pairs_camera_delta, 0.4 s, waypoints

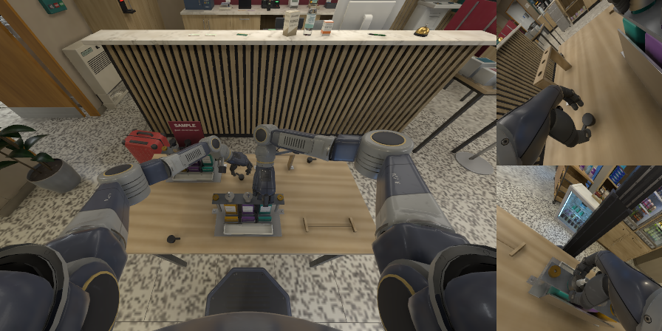R 71 117 631, 0 62 79, -3 79 -61, 31, tips 15 22 125, 24 67 126, 6 70 125, -10 40 66, -21 39 60. L -36 36 815, 0 61 79, -97 20 -16, 48, tips 15 -15 124, 24 -78 126, 7 -78 126, -10 -40 66, -21 -39 59. Base. Head 0 52. Camera 720, 0 -61 -79

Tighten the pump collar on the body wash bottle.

R: position x=+0 y=+0 z=+0 rotation rx=+0.3 ry=+17.5 rz=+22.2 grip=-19 thumb thumb_x=+3 thumb_y=+28 thumb_z=-9 index index_x=-2 index_y=-10 index_z=-4 middle middle_x=-1 middle_y=-14 middle_z=-4 ring ring_x=+0 ring_y=+0 ring_z=-4 little little_x=+1 little_y=+0 little_z=-3 | L: position x=+0 y=+0 z=+0 rotation rx=+0.0 ry=-0.1 rz=+0.0 grip=+1 thumb thumb_x=+0 thumb_y=+0 thumb_z=+0 index index_x=+0 index_y=-1 index_z=+0 ring ring_x=+0 ring_y=-1 ring_z=-1 little little_x=+0 little_y=+0 little_z=+0 | base forward=+0 left=+0 turn_left=+0.0
